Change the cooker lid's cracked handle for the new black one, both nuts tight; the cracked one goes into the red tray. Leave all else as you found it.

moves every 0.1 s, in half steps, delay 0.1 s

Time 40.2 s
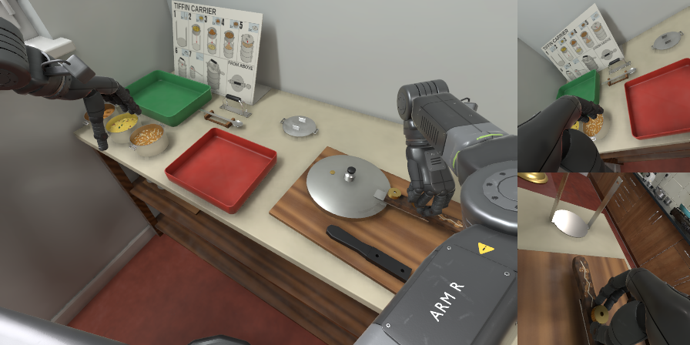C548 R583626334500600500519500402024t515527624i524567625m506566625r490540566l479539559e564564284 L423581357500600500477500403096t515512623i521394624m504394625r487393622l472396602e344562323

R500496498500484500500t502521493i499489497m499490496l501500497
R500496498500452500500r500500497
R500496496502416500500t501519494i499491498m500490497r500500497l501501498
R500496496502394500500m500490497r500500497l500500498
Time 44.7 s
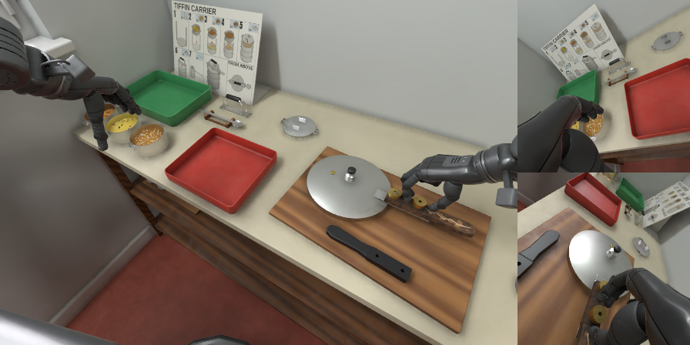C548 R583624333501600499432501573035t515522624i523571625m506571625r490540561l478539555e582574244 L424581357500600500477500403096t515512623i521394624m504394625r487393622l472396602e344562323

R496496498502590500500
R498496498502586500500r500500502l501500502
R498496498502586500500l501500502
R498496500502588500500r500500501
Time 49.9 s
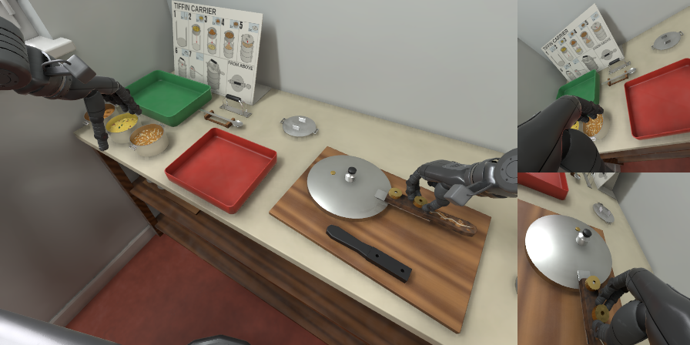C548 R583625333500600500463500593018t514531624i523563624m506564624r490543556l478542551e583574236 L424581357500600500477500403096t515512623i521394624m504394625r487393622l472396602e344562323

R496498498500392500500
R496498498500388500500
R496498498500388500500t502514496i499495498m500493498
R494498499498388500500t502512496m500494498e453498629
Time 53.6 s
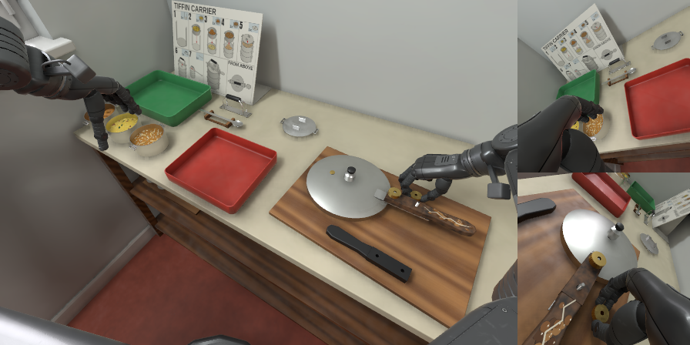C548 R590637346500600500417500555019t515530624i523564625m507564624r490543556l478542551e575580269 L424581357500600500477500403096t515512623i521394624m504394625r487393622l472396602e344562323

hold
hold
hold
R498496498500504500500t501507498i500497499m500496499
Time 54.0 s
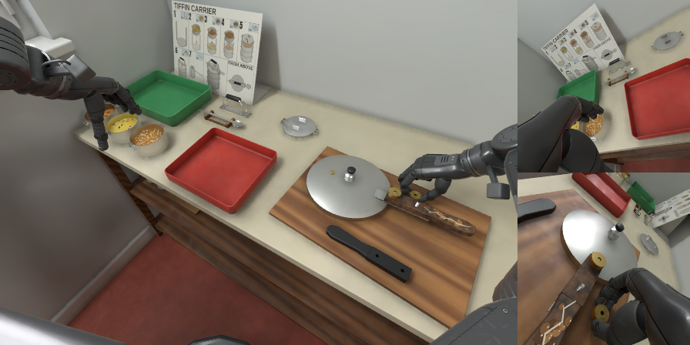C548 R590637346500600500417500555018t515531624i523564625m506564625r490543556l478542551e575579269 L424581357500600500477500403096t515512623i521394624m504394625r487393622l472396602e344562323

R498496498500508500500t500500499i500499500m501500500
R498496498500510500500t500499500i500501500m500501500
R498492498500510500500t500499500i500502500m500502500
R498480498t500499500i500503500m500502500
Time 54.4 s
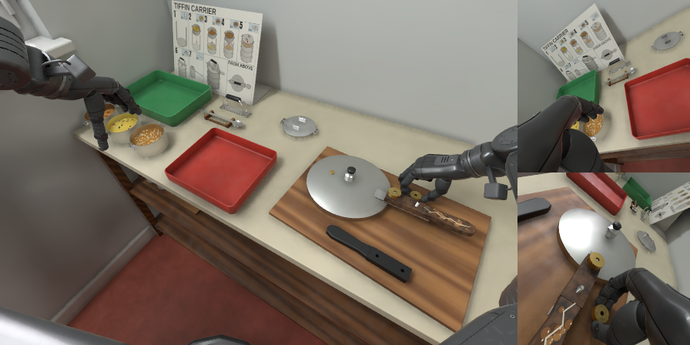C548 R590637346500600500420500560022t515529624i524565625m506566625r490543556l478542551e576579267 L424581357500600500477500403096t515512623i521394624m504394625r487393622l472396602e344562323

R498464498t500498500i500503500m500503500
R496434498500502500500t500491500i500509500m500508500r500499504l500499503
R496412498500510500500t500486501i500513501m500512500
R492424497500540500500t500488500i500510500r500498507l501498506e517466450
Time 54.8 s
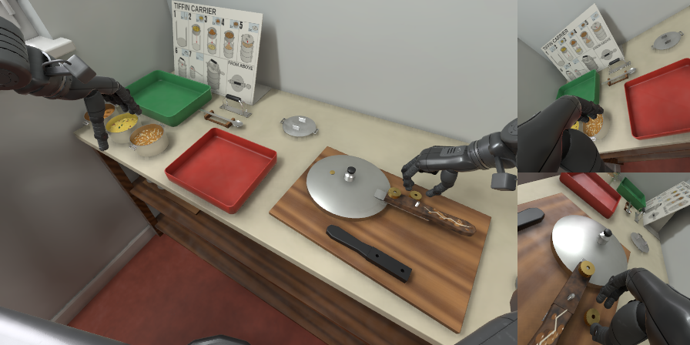C548 R590628346500600500422500562033t515524624i524572625m506572625r490542558l478541552e577577265 L424581357500600500477500403096t515512623i521394624m504394625r487393622l472396602e344562323

R487456495500570500500i500505500l501499503e524472415
R483480494500586500500r500500504
R483488494502590500500i500501500r500500502l500500502
R483494496502588500500r500500502
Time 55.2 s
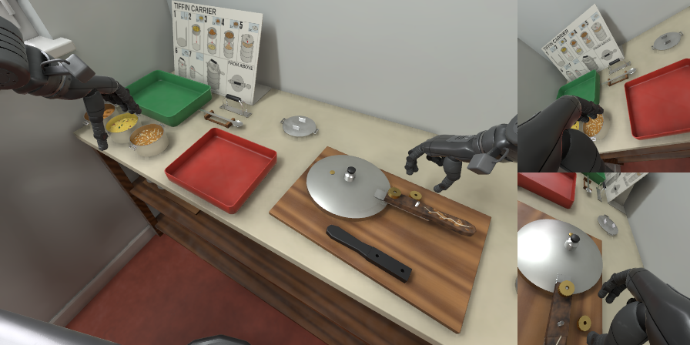C548 R588620345501600499459501591050t515514624i524579625m506579625r490541563l478540556e581571251 L424581357500600500477500403096t515512623i521394624m504394625r487393622l472396602e344561323

R482494498502584502500r500500502
R482496498500584502500r500500502l500500502
R483498496500584500500
R485498495500584500500l501500501
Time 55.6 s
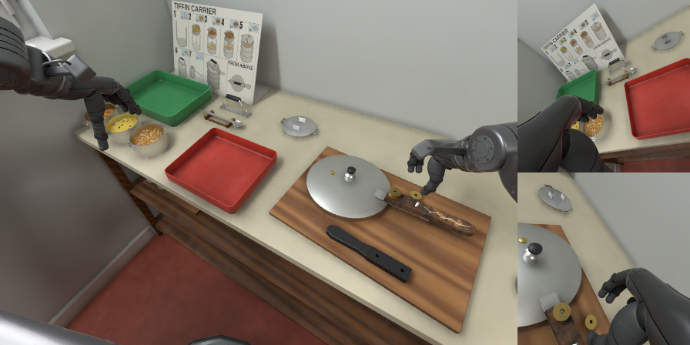C548 R584619344500600500516500599051t515514624i524580625m506579625r490541566l478539559e582570242 L423581357500600500477500403096t515512623i521394624m504394625r487393622l472396602e344561323

R485498495500590500500e495498527
R483498496500598500500
R481498496500606498500
R481496496500610498500
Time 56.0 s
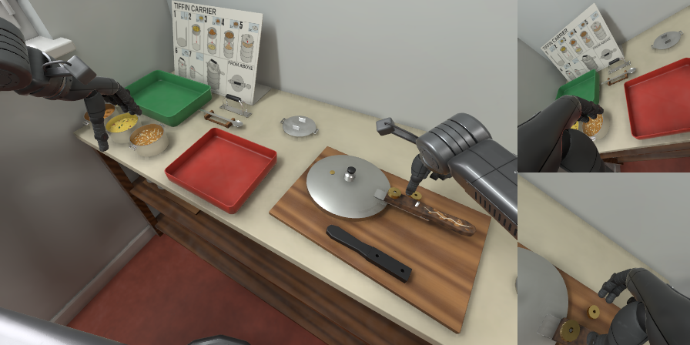C548 R582620343499600500572500569051t515514624i524580625m506579625r490541566l479539559e581569247 L424581357500600500477500403096t515512623i521394624m504394625r487393622l472396602e345562323

R481498494500610500500e467472596
R481500494500610500500e460474599
R481498494498612500500e453478597
R479500494496612500500e449488594
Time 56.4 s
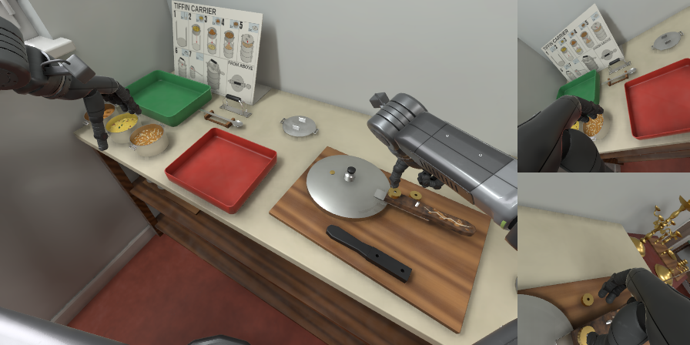C548 R578620343500600501600500500051t515514624i524580625m506579625r490541566l479539559e576564263 L423581357500600500477500403096t515512623i521394624m504394625r487393622l472396602e345562323

R479500494496610500500e444486588
R479500494498610500500e442484580
R481498494500610500500e445490570
R481496494500604500500e451498555
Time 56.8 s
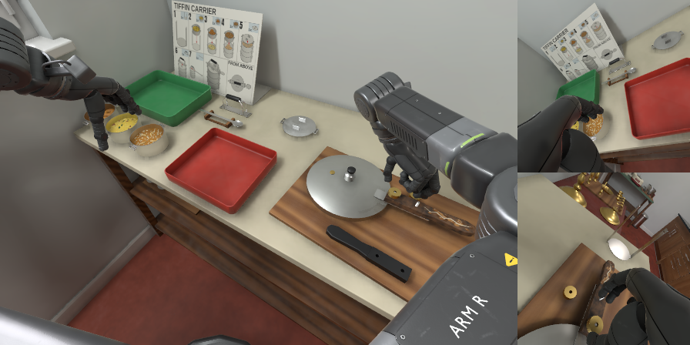C548 R575620342501600500571500430051t515514624i524580625m506579625r490541566l479539559e565561281 L423581357500600500477500403096t515512623i521394624m504394625r487393622l472396602e344562323

R485500493500590502500e457496549
R489500495500564502500e467494535
R494496499500538500500e478496520
R496496496500516500500
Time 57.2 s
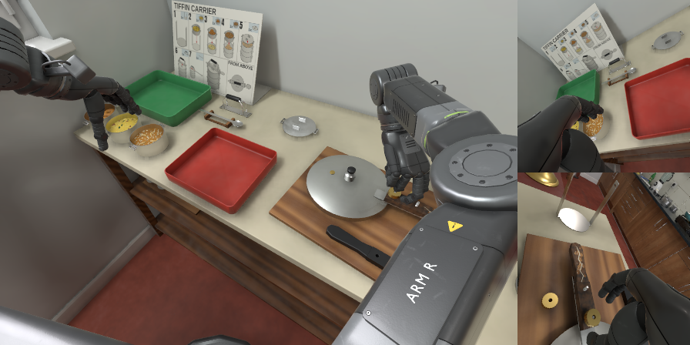C548 R572621341500600500524500403051t515514624i524580625m506579625r490541566l479539559e557560290 L423581357500600500477500403096t515512623i521394624m504394625r487393622l472396602e344562323

hold
R500498498
R500498498500500500500
Rt500502500i500498500m500498500
R500504498500496500500t500505500i500495500m500495500
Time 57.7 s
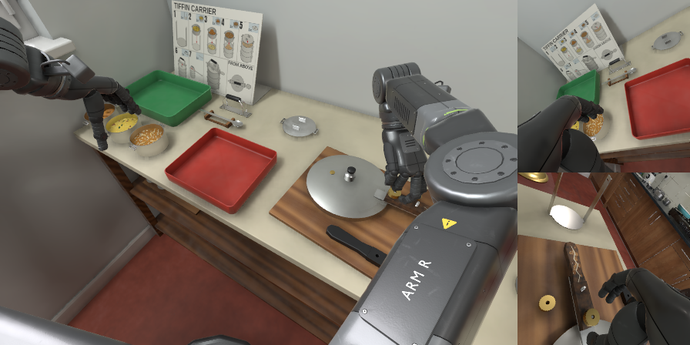C548 R572620341500600500520500402051t515514624i524580625m506579625r490541566l479539559e556560291 L423581357500600500477500403096t515512623i521394624m504394625r487393622l472396602e344562323

R500510500500492500500
R500518500500490500500t500505500i500495500m500495500
R502520498500490500500t500504500i500496500m500495500
R502518498500490500500i500496500m500495500
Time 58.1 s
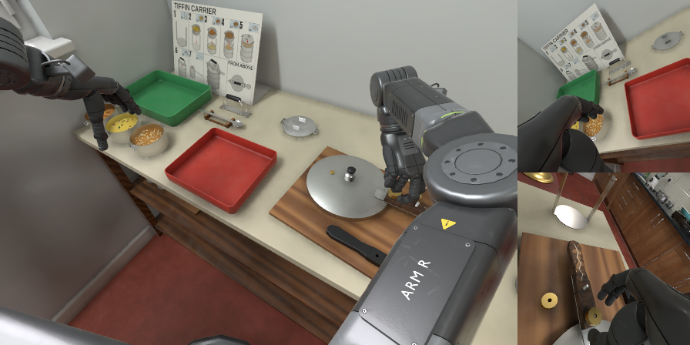C548 R572623341500600500524500403041t515519624i524575625m506574625r490541566l479539559e556560291 L423581357500600500477500403096t515512623i521394624m504394625r487393622l472396602e344562323

R502514498500490500500t500503500i500496500m500495500
R500508498500490500500t500503500i500496500m500495500
R500502498500490500500t500503500i500496500m500495500
R500498498500490500500t500504500i500496500m500495500
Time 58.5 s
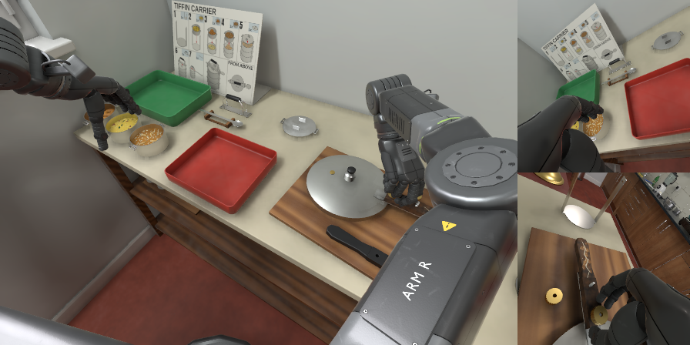C548 R572626341500600500531500405031t515522624i524570625m506568625r490541566l479539559e557561291 L423581357500600500477500403096t515512623i521394624m504394625r487393622l472396602e344562323

R500498498500490500500i500496500m500495500
R500498498500490500500t500504500i500496500m500495500
R498496498502486500500t500504500i500496500m500500499
R498498500502456500500t500504500i500496500m500501499
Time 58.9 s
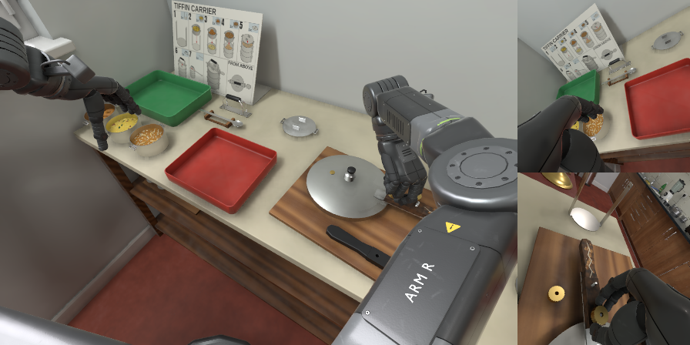C548 R572626341500600500537500407023t515526624i524565625m506563626r490541566l479539559e558561290 L423581357500600500477500403096t515512623i521394624m504394625r487393622l472396602e344562323

R500498500500420500500t500499500i500496500e519468468
R500496498500396500500t500503499i500499499m500496499
R498496496500390500500t501511497i499496498m500492498r500500497l500500498
R496498496500388500500t501520494i499492497m500489496e555506426
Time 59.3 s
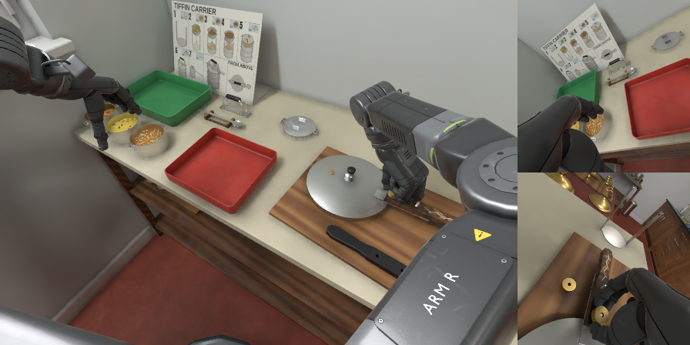C548 R573626342500600500576500434021t515527624i524562625m506564625r490541566l479539559e562556283 L423581357500600500477500403096t515512623i521394624m504394625r487393622l472396602e344562323

R498498498500390500500t500521493i498491497r500500497l500500497e560528420
R500498498500390500500i498490497m500490496r500500497e561542411
R500496498502390500500r500500497l501501498
R500496496502392500500t498519494i499491497r500500497l501501498
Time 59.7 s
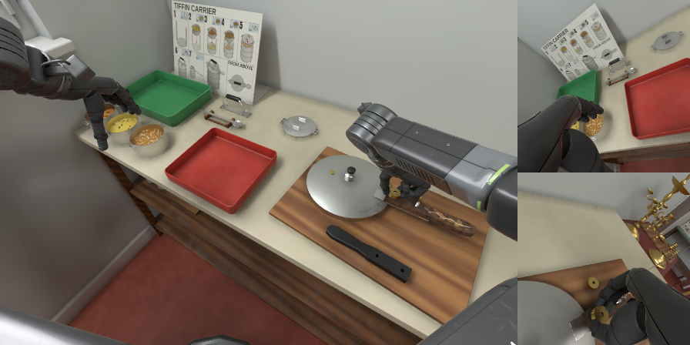C548 R572626342500600499600500507017t517530624i523561625m506562625r490541563l479539556e573559267 L423581357500600500477500403096t515512623i521394624m504394625r487393622l472396602e344562323

R500498496500390500500r500500497l501501498
R500498496500392500500e527532409
R502498498500396502500r500501497l500500498
R502498498502402502500
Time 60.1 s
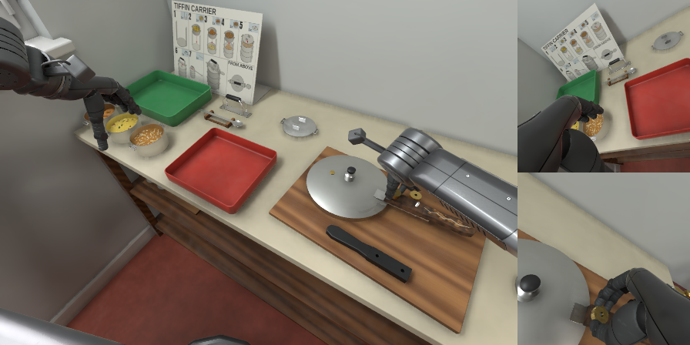C548 R572626341501600499567500574017t517530624i524561625m506563625r490541559l479541554e580565249 L423581357500600500477500403096t515512623i521394624m504394625r487393622l472396602e344562323

R502496498502412502500
R502498498502418502500t498519494i499492498r499501498l500501498e504512480
R504498498500422502500
R504496498500422500500
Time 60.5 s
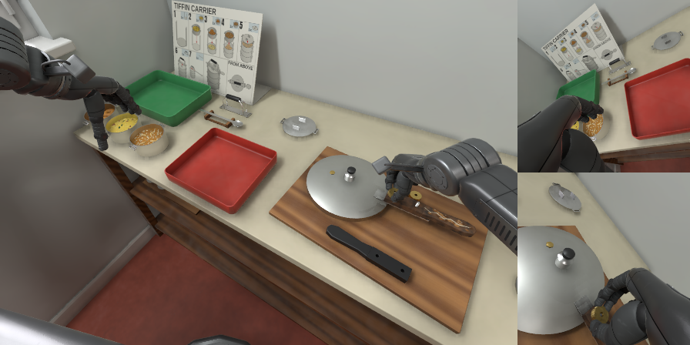C548 R572626341501600500509500600017t517529624i524561625m506563625r490542557l479541552e582570240 L423581357500600500477500403096t515512623i521394624m504394625r487393622l472396602e344562323

R502498500500420500500e498524522
R502498500500414502500e498534538
R502498500498406502500
R502498500498398502500
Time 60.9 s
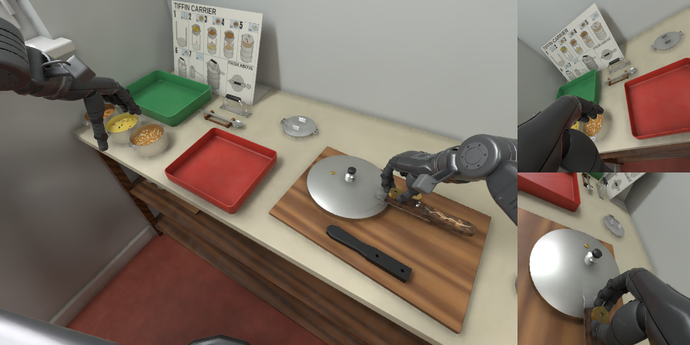C548 R572626341501600500454501589017t516529624i524561625m506563625r490542556l478542551e582574244 L423581357500600500477500403096t515512623i521394624m504394625r487393622l472396602e345562323

R498498498498392502500
R498498498498390502500
R498498500498390502500e452502621
R496498500498388502500e436492625
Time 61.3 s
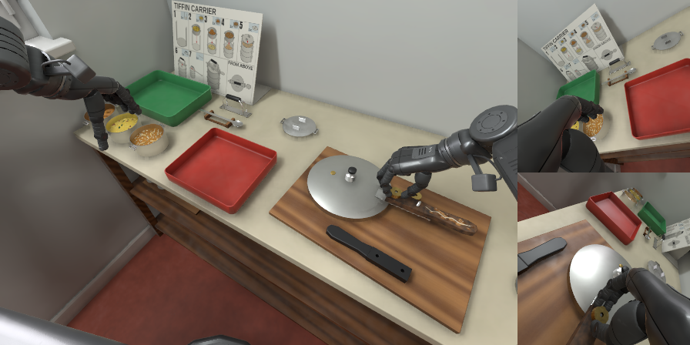C548 R573626341501600501407501536017t516529624i524561625m506563625r490542556l478542551e578576261 L424581357500600500477500403096t515512623i521394624m504394625r487393622l472396602e345562323

R496498498498396502500
R494498499498432500500
R494498499496472500500
R496496498498494500500
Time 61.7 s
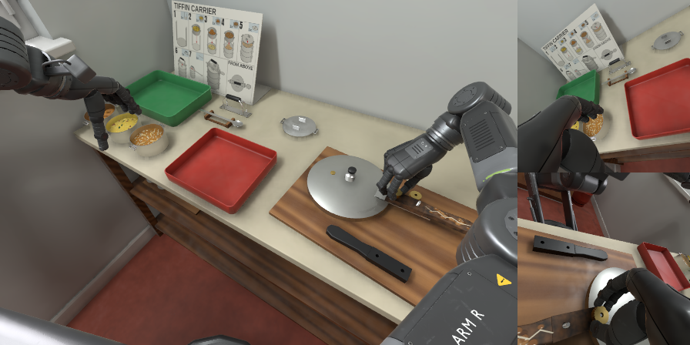C548 R573626341500600501404500470017t516529624i524560625m506562625r490542556l478542551e568575281 L423581357500600500477500403096t515512623i521394624m504394625r487393622l472396602e344562323

hold
hold
R496498498498504500500t499510497i499497499m500494498
R496498498500508500500t500501500i500500501m500499500
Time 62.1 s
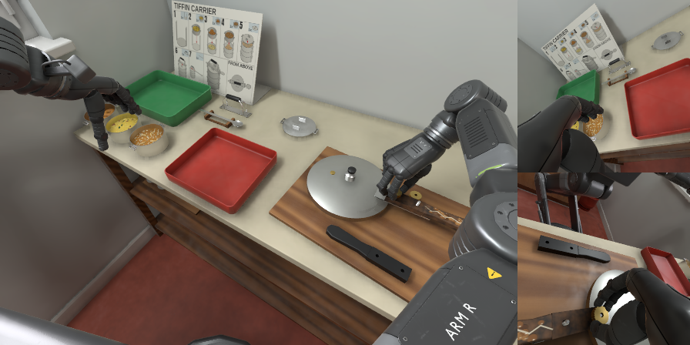C548 R573626341500600500405500468017t516529624i524560625m506562625r490542556l478542551e567575282 L424581357500600500477500403096t515512623i521394624m504394625r487393622l472396602e344562323

R496498498500510500500t500499500i500501500m500501500
R496496498500516500500t500499500i500502500m500502500
R498496498500550500500t500499500i500503500m500503500
R498494498500588500500t500499500i500503500m500503500e553492410
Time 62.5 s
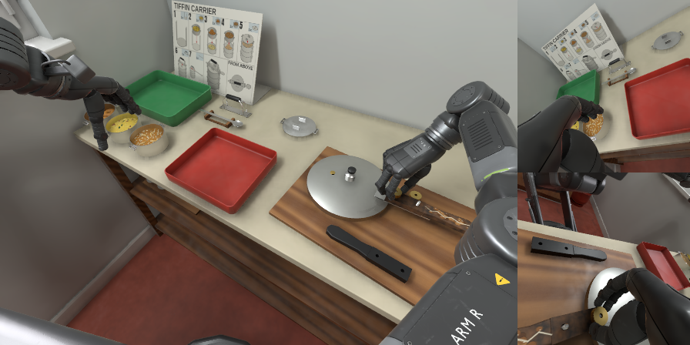C548 R572626341500600500402500478022t516526624i524562625m507564625r490542556l478542551e568575281 L423581357500600500478500403096t515512623i521394624m504394625r487393622l472396602e344562323

R500490496500608500500t500495500i500508500m500507500r500500503l500500502
R500488496502616502500i500508500r500499504l500499503
R500490496502616502500t500497500r500498508l501498506
R498494498502614502500r500499506l501498505e526492399
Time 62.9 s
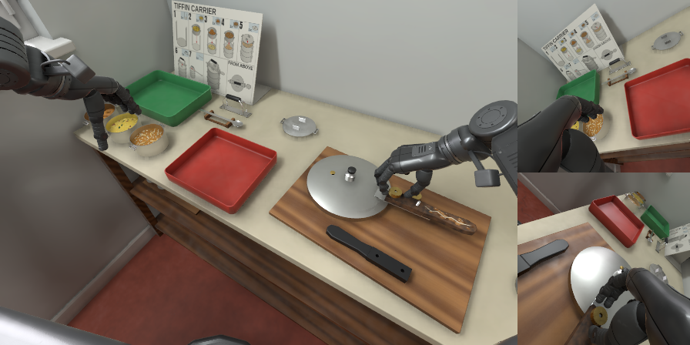C548 R572625341501600499413501550034t516521624i524570625m507571625r490541559l478541553e578574260 L423581357500600500477500403096t515512623i521394624m504394625r487393622l472396602e344562323

R496498498502604500500i499501500l500500503
R496496500502596500500r500500502l500500502
R498498498502590500500r500500502l500500502
R498496500502586500500
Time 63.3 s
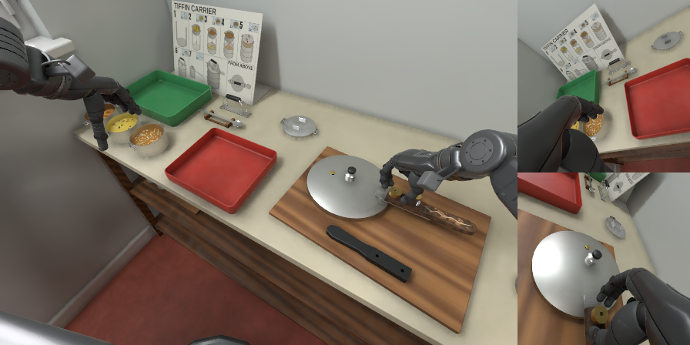C548 R572625341500600499467501594035t516521624i523572625m507571625r490540565l478540558e582573243 L423581357500600500477500403096t515512623i521394624m504394625r487393622l472396602e344561323

R498496500502584500500
R498496498502586500500
R498496498502590500500
R498496500500594500500
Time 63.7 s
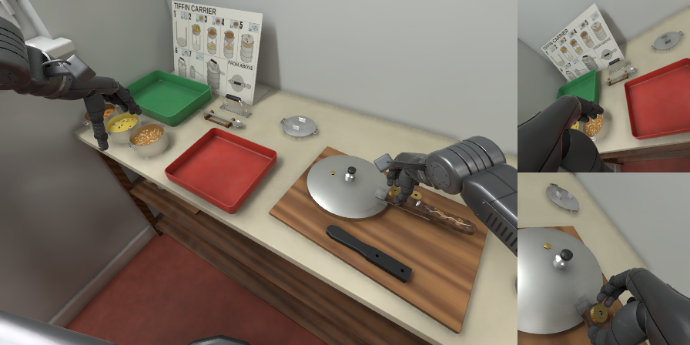C548 R572625341500600500525500597035t516521624i523572625m507571625r490540566l478539559e583573240 L423581357500600500477500403096t515512623i521394624m504394625r487393622l472396602e344561323

R498498500500604500500
R498498500500612500500
R498498500500614498500e475476595
R500498500498614498500e464472606
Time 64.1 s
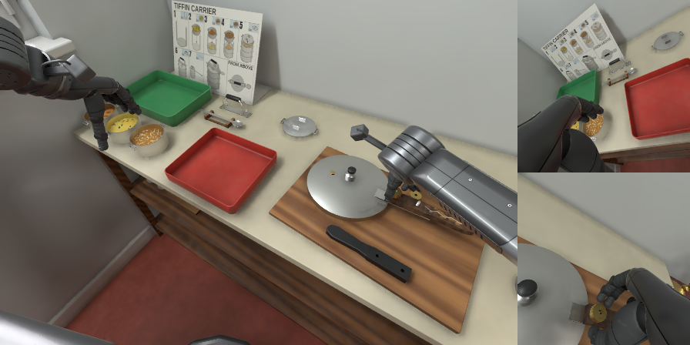C548 R572625341499600501583500556035t516521624i523572625m507571625r490540566l478539559e581570250 L423581357500600500477500403096t515512623i521394624m504394625r487393622l472396602e344561323

R500496498498616498500e458472603
R498494498498616500500
R498496496498616500500e449492596
R498500496498614500500e444480586
